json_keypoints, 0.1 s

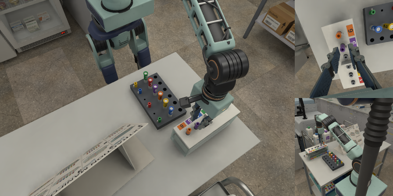R 691 -53 166, 0 -1 -100, -100 -3 0, 26. Base. Camera 839 -354 792, -43 28 -86, 54 84 0
{"arm": {"points": [691.0, -52.3, 285.7, 713.9, -52.4, 165.7, 668.2, -53.7, 165.7]}, "base": [0.0, 0.0, 0.000]}

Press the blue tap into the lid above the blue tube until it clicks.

{"arm": {"points": [662.3, -59.7, 295.6, 685.1, -57.0, 175.7, 639.9, -63.8, 175.6]}, "base": [-0.2, -0.1, 0.000]}
